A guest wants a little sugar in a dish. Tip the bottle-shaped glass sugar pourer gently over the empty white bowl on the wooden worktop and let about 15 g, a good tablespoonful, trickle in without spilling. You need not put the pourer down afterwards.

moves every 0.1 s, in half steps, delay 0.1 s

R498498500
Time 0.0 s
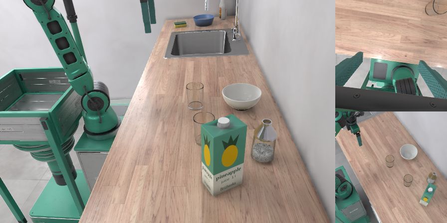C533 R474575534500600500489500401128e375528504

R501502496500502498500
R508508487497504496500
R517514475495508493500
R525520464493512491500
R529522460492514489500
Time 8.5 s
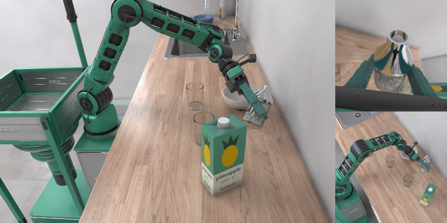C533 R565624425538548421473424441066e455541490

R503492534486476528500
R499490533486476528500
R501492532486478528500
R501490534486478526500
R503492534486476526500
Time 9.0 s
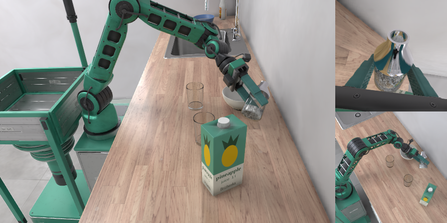C533 R566623434542548423506414450066e452539494

R500492530486476526500
R500492530486476528500
R500492528486476528500
R500492528486476528500
R500496526486478526500
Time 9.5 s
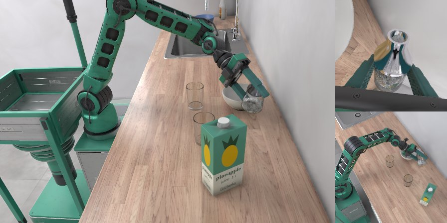C533 R567621441546549426538414466066e449537497

R501496524486478526500
R501494520486478526500e523512493
R499492518486476526500
R498494516484476527500
R500496516484476527500
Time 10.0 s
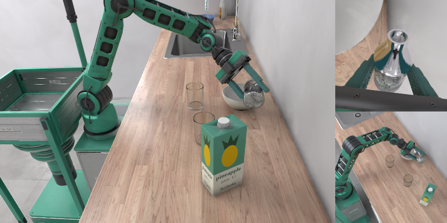C533 R568621447549551430563423488066e447536498

R500498516484478529500
R497496510484478527500
R497496508482478527500
R497494507481478525500
R499494506479482523500
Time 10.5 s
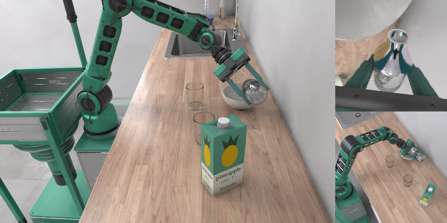C533 R568621450550552431580442514066e446535500

R498494502478484519500
R498496502483490510500
R496494499488496504500
R498496500492498501500
hold
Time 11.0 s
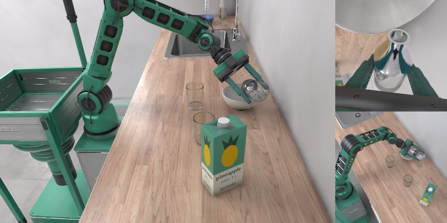C533 R568620450551548429584453528066e447536501

R496496501
hold
hold
hold
hold
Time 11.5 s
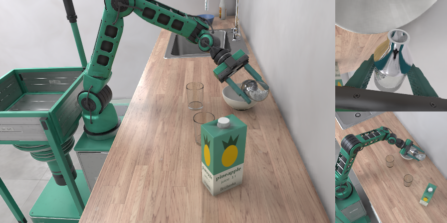C533 R568620450551548429583453528066e447536501

R498490502492500499500
R497484505481500497500
R497480508473500496500
R495476509471500496500
R495476509475500497500
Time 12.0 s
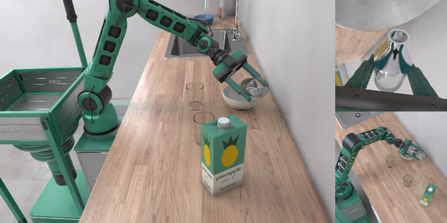C533 R568617451552534422582456536066e452538505

R495480509479502497500
R497484508483502496500
R497488507486500498500
R496490503490500499500e538524515
R496492503494500499500e535520517
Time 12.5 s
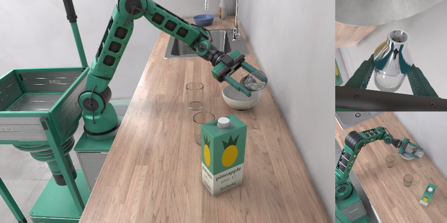C533 R568614453553522418582461542066e457541508

R499492504496500499500
hold
hold
hold
hold
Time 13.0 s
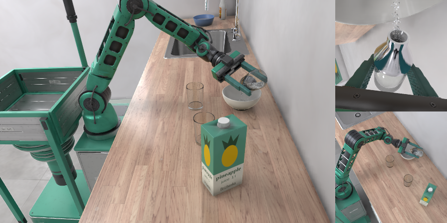C533 R568613453553520417582461543066e457541510

hold
hold
hold
hold
hold
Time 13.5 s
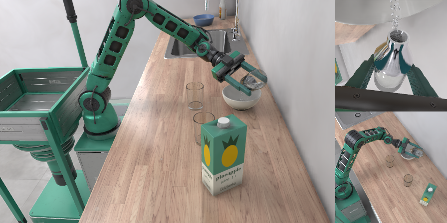C533 R568613453553520417582461543066e457541510

hold
hold
hold
hold
hold
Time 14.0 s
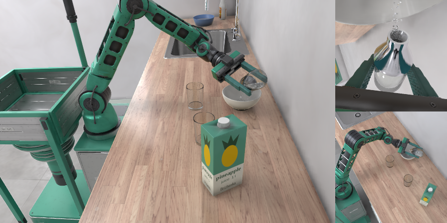C533 R568613453553520417582461543066e457541510

hold
hold
hold
hold
hold
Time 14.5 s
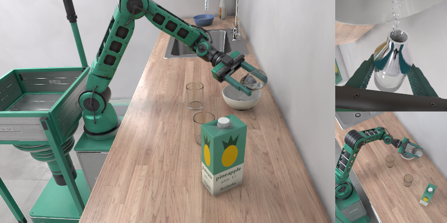C533 R568613453553520417582461543066e457541510

hold
hold
hold
hold
hold
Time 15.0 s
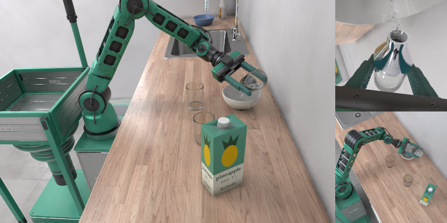C533 R568613453553520417582461543066e457541510

hold
hold
hold
hold
hold
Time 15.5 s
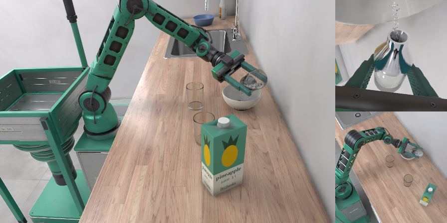C533 R568613453553520417582461543066e457541510

hold
hold
hold
hold
hold
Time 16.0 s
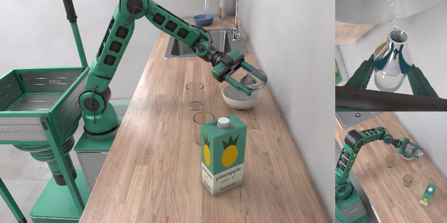C533 R568613453553520417582461543066e457541510

hold
hold
R497510494514500502500
R498522488529500504500
R498524486537500505500
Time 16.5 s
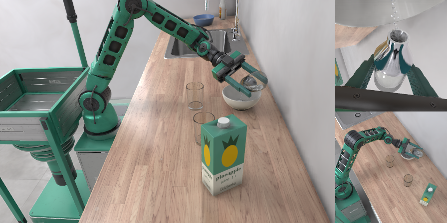C533 R568616452552528419582458538066e454539508

R499524492539498505500
R497516496541500504500
R496512499541500502500
R498508500540502500500
R496504503538504499500
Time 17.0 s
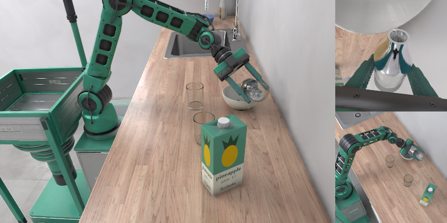C533 R568621450550556434584450521066e444534502

R497502505538506497500
R497498507538506495500
R499500504538508495500
R497498505537508493500
R497498507537508493500
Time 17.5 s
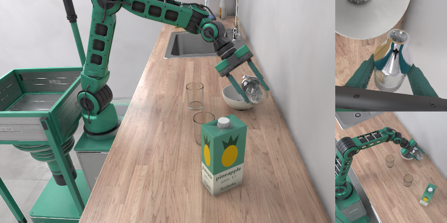C533 R568622452549574454582443496066e437532497

R497496507537508493500
R499500506538508495500
R499498504540508494500
R499496506540508494500
R499496506537508493500
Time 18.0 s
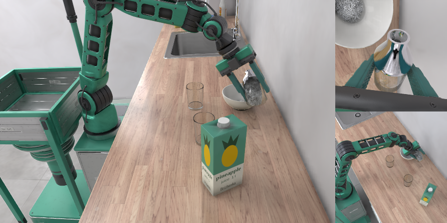C533 R569622453550583477578445470066e433532491

R499496504537508493500e518518443
R497496507537508493500
R497494505540508494500
R499492506538506495500
R501494504540508494500
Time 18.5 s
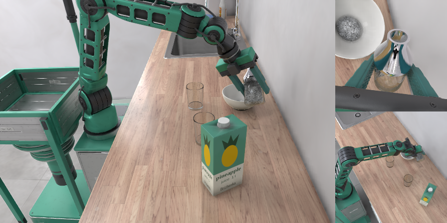C533 R569621455554584502572455447066e431534480

R499494506539508492500
R499492504537506493500
R499490504537506493500
R501490506540506494500
R501490504540506494500
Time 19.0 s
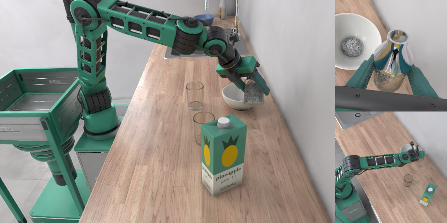C533 R569620457559576526566473429066e430538466

R499492504538506495500
R499490504537506493500
R499490506535506493500e515552419
R499492504532504495500
R498490502524504497500
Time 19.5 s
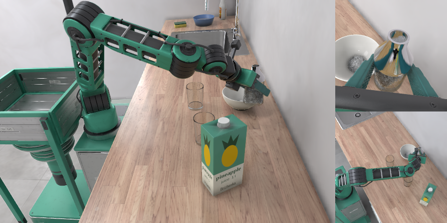C533 R570619458564561546561495421066e427546449

R498492500516502498500
hold
hold
hold
hold
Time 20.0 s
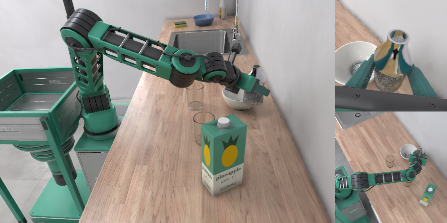C533 R570618458565558549560500420066e427548446

hold
hold
hold
hold
hold
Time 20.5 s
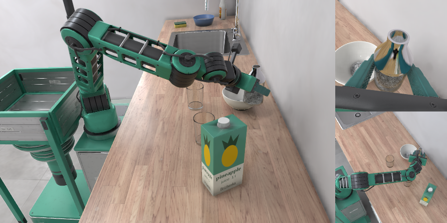C533 R570618458565558549560500420066e427548446

hold
hold
hold
hold
hold
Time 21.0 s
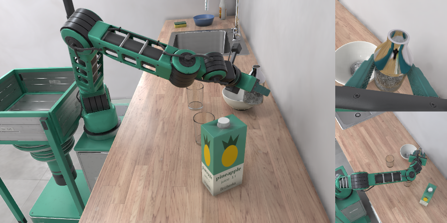C533 R570618458565558549560500420066e427548446

hold
hold
hold
hold
hold
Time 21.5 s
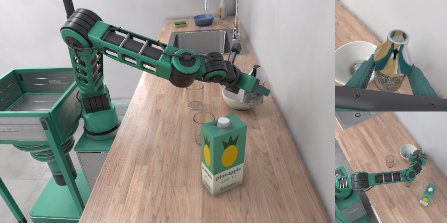C533 R570618458565558549560500420066e427548446

hold
hold
hold
hold
hold
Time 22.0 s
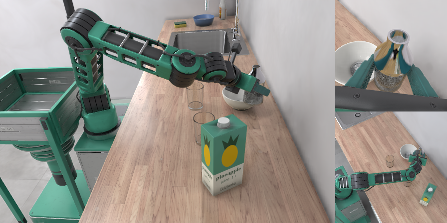C533 R570618458565558549560500420066e427548446

hold
hold
hold
hold
hold
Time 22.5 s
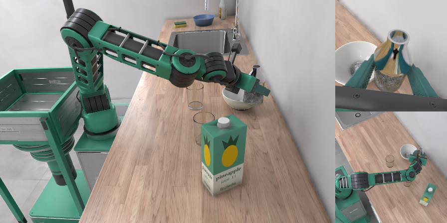C533 R570618458565558549560500420066e427548446

done
